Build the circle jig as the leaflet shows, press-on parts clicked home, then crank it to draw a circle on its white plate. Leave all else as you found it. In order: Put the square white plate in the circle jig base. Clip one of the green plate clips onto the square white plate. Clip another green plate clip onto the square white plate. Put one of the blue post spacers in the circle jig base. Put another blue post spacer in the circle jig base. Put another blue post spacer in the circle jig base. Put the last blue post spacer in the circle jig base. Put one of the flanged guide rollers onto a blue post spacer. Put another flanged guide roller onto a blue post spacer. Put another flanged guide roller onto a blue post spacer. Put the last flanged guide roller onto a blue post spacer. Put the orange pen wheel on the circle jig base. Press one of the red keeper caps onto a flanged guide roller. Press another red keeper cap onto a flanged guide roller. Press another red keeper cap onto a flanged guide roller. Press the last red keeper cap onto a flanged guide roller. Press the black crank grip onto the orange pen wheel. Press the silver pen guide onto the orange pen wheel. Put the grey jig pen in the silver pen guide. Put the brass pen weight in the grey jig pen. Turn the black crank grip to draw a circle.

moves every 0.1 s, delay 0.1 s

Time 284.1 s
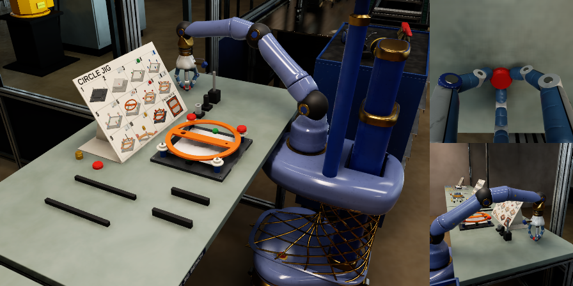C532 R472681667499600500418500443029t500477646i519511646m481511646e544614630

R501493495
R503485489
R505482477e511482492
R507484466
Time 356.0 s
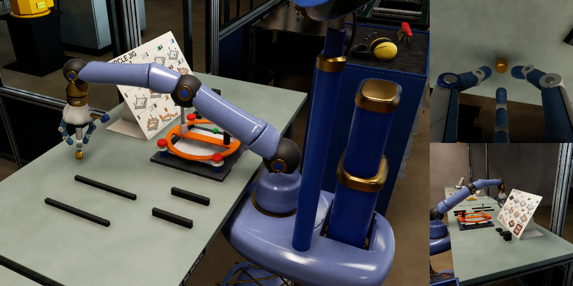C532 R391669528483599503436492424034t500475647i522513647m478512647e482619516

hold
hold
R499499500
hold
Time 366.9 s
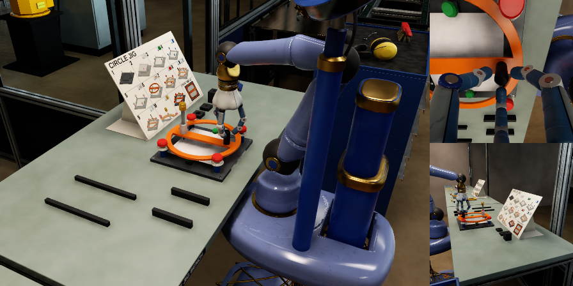C532 R512660528500600501556500417032t500476647i521512646m479512647e575584479

hold
R500501500
hold
Rt500505500i496498500m504498500
hold
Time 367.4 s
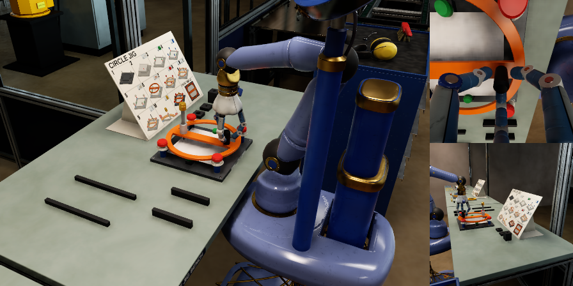C532 R512663529500600501555501417032t500476647i521512646m479512647e574584479

Rt500505500i496498500m504498500
Rt500505500i496497500m504498500
Rt500505500i496497500m504498500
Rt500501500i496497500m504498500
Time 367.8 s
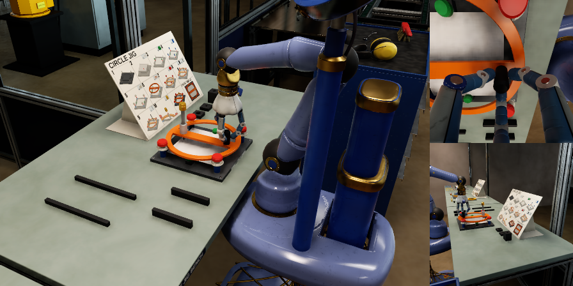C532 R512663529500600501555501417022t500482647i516510646m484509647e574584479

Rt500502499i499499499m501499499
Rt500506497i494497497m506497497
Rt500511495i490494494m510494494
Rt500513494i486492492m514492492
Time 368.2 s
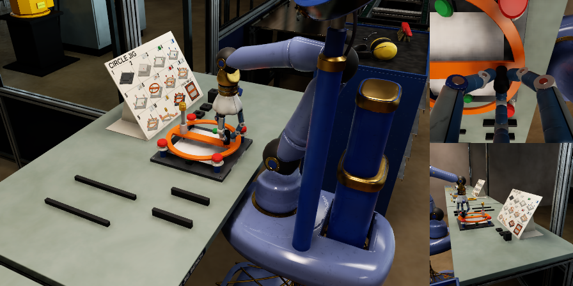C532 R512663529500600501555501417018t500483647i515509646m485509647e574584479

hold
Ri487492493
Rt500511495
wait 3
Re506500509
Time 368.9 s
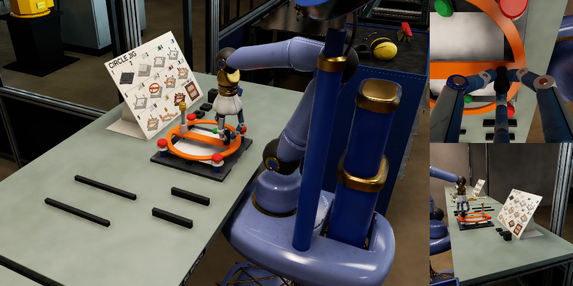C532 R512663529500600501555501417017t500484646i514509646m486509646e574584479

Re511501516
Re511501517
Re510501516
R497499496500506500500e507501512
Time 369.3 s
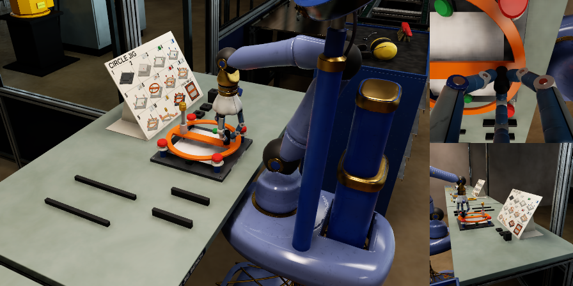C532 R512663528500600501556501417017t500484646i514509646m486509646e578584484

R494499490500513500500e502500505
R491500486500517500500e497499499
R489500486500518500500e494499496
R488500487500519500500
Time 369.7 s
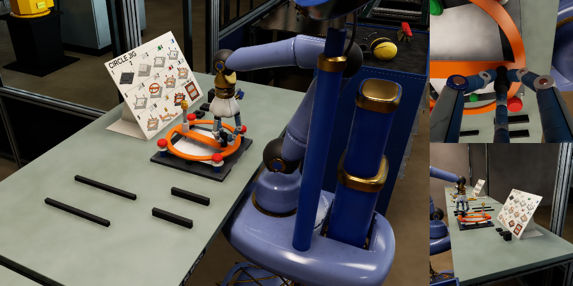C532 R509663524500600501538501407017t500484646i514509646m486508646e579584487

R486499488500519500500
R484499489499519500500
R483500490499520500500i488490493
R482500492500521500500
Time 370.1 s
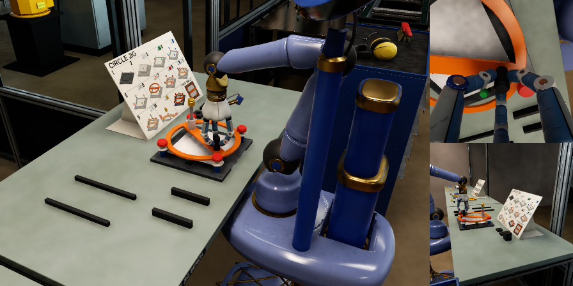C532 R502663519501600501509501400017t500484646i514510646m486507646e575583486

R481500494500521501500
R479500496500521501500
R478499498500522501500
R478500500500522500500i490488493m514495493
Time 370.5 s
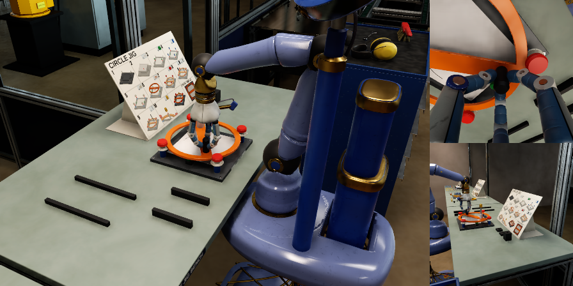C532 R494663517500600501476501403016t500484647i513510646m485506646e568581487

R479500502500523500500
R478500505500523501500m515497493
R478500508500523501500
R479500511500524501500i491487493m515498493
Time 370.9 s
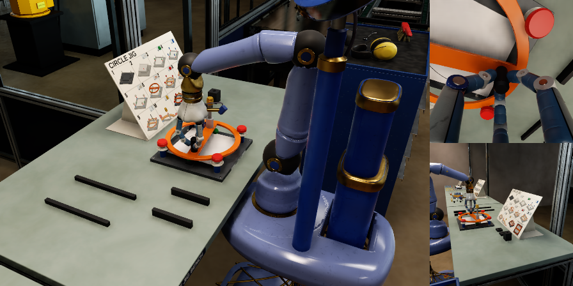C532 R484663518501600501443501418016t500484647i513510646m485506646e559580490

R480500514500524501500
R482500516500524501500i492485493m515499494
R483500518500524501500
R485500521500525500500
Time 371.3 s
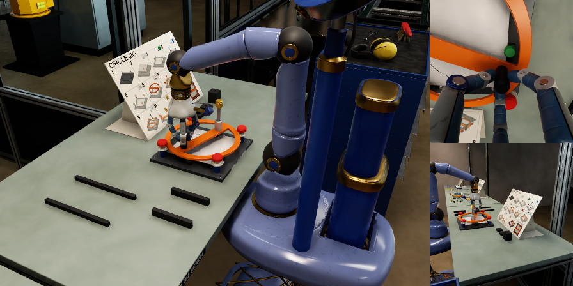C532 R476663524500600500416500445016t500484647i514511646m486505645e550579495

R488500523500525500500i491484493m513501495
R492500524501525501500
R495500525501525501500
R498500526501525500500i489483492m511502496
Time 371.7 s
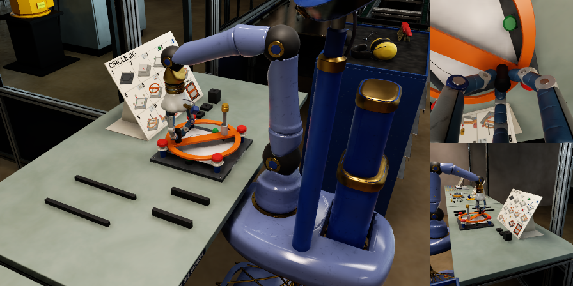C532 R471663534500600500402500482016t500484647i516511647m488505645e543579500

R500500527501526500500
R504500526501526500500
R508500525501526500500
R512500524500526500500t500513494m508500497
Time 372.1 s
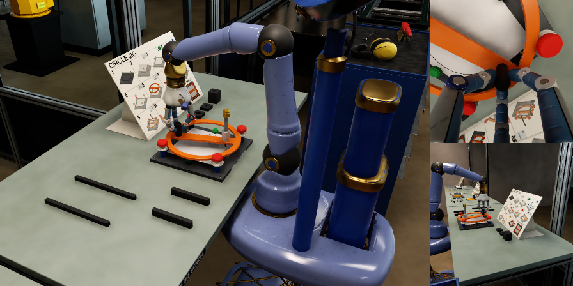C532 R472663545500600500403500522016t500483647i516511647m490508645e540580504

R515500523500526500500
R518500520501526500500
R520500517501526500500i488482491m505500498
R522500514500526499500
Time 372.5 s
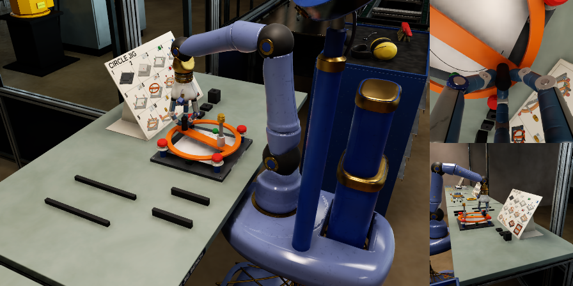C532 R478663554499600501420499560016t500484647i516512647m491508645e541580506

R524500512500526499500
R525500509500526499500
R527500505500526500500
R527500502500525500500
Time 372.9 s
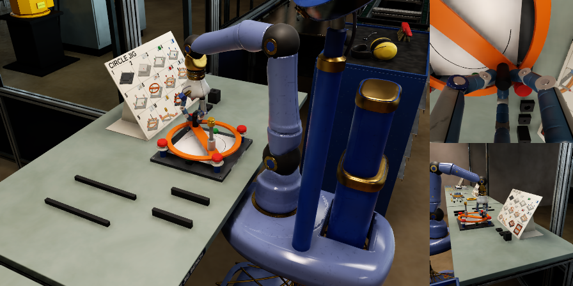C532 R488663559500600500450499587015t500484647i515512647m491508645e544580504

R527500498500525499500m503500499
R526500494500525499500
R525500491500525499500
R524500488499525499500
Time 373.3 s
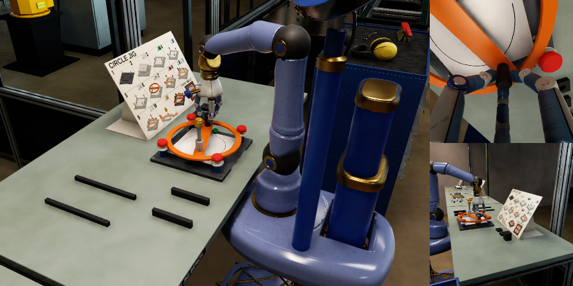C532 R499663558499600501488499599015t500485646i515514647m491508645e550579499

R522500485499525499500
R520500482499525499500
R517500480500524499500t501512494m502500499
R514500479500523499500e511503477
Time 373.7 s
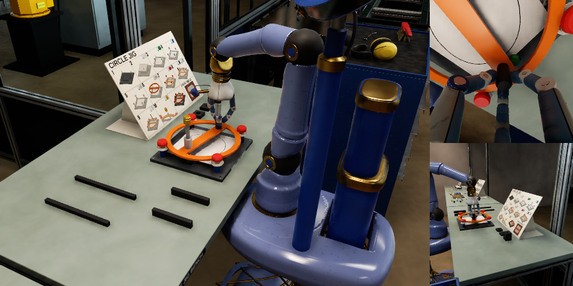C532 R508663553500600501527499596015t500485646i514514647m491508645e556579491

R512500478499523500500
R509500476499523500500
R507500475499523500500
R504500475499522500500
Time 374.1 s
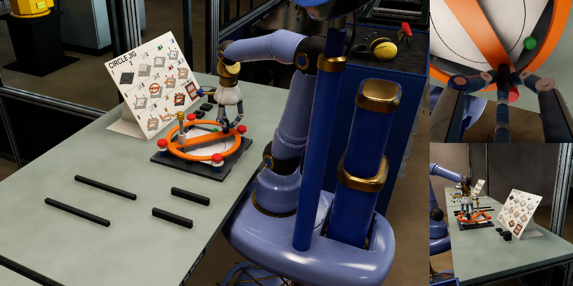C532 R513663545500600502557499582015t500486646i513516647m491509645e561581482

R501500475499521499500
R498500476499521499500e510504488
R495500477499521500500e513504493
R493500478499520501500e511504494
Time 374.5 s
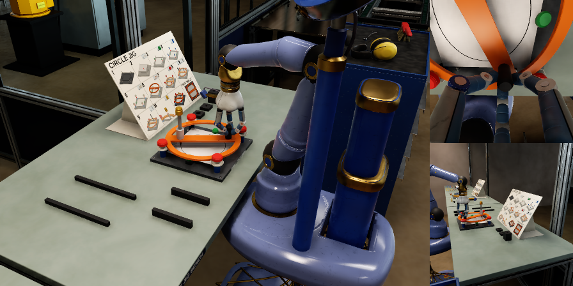C532 R514663535501600502584499554015t500487645i512517646m490509645e565583474

R491500478499520500500e508503494
R489500480499519500500e505502497
R487500483500518500500e503501497
R487500484500518501500e502500500
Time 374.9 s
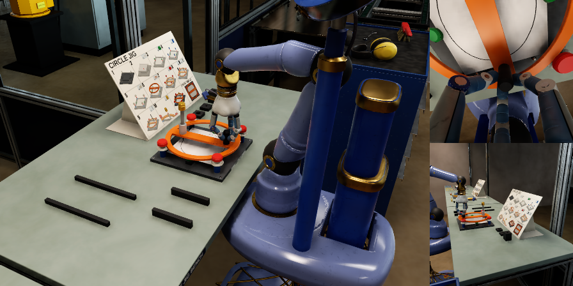C532 R511663526501600501597499525015t500488645i511518646m490509645e568585472

R484500485499517501500t501507496i492475491m503500499e499500500
R485500488499517501500e497499503
R484500489500516501500e497498503
R488500493500510500500
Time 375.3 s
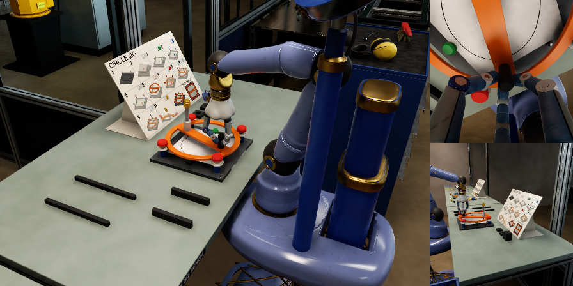C532 R506663521501600501600499498015t500488645i510519646m490509645e568585471

hold
hold
R498500500500499501500t501507497i491482493
Rt500503499i497492498m501500500
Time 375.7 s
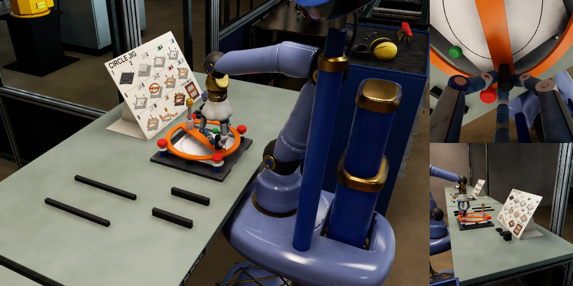C532 R504663519501600501600499491015t500488645i509518646m490509645e567584472

Rt500499500i501500500m499500500
Rt500499500i502500500m499501500
Rt500498500i502500500m498501500
Rt500497500i503499500m498501500
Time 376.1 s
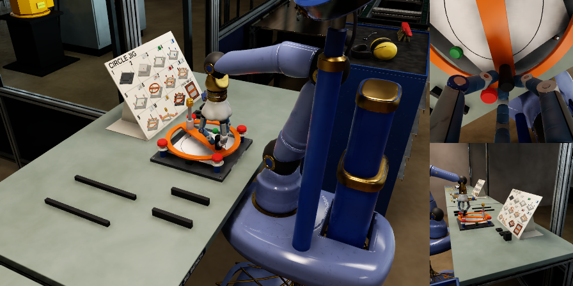C532 R503663519501600501600499491019t500487645i510521646m489510646e567584472

Rt500496500i505499500m497502500
Ri505499500
Rt500498500i504499500
hold
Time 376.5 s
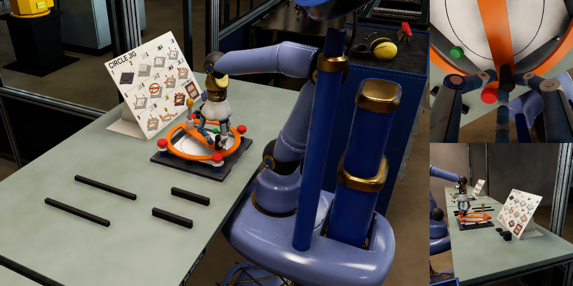C532 R503663519500600501600500491025t500483645i514521646m486512646e567584472

R500499500t500498500i502499500m498501500
R500490500t500491501i508498501m492503501
R500479500t500485501i513499500m486505500
R499473501500497500500t500486501i513499500m486505501
R499470502500494500500t500491501i508499500
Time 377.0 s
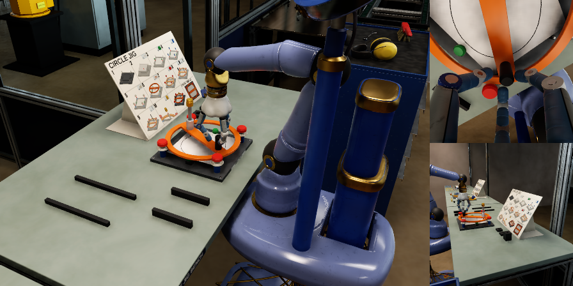C532 R503658519500600501600500492037t500475646i522519647m480514646e568585471

R498469503500490500500t500496500
R498471504500486500500t500498500i502499500
R497472504499484499500i501499500
R497471504499484499500m499500500
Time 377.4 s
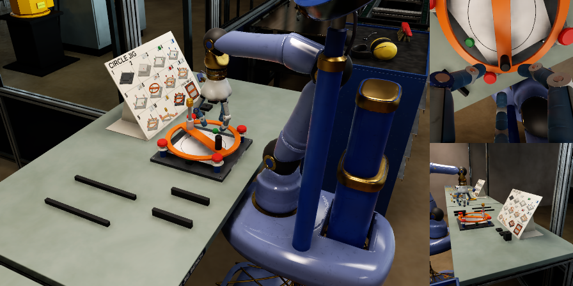C532 R503645520500600501600500506053t500466646i530518647m471518647e569585472

R497472504500485500500
R498474504500486500500
R498478504500487500500
R498482503500489500500
